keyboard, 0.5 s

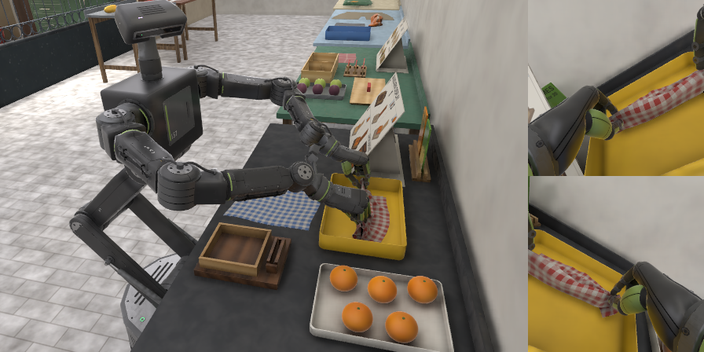R 245 643 849, 38 92 9, 91 -35 -23, 0, tips 15 38 124, 16 53 125, 7 45 63, -10 43 56, -22 42 51. L 289 654 1035, 31 91 -25, -90 37 23, 0, tips 15 -40 123, 17 -54 124, 7 -45 63, -10 -43 56, -22 -41 51. Base. Camera 711, -1 51 86, 100 2 0

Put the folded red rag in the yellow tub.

R> a31 f29 w7 j2 z11 thumb -1 -19 2 index -2 22 3 middle 0 -1 6 ring 0 -2 9 little 1 -2 8 L> a31 f29 w8 i1 j4 z9 thumb -1 26 6 index -3 -25 6 middle 0 2 8 ring 0 4 8 little 1 3 6
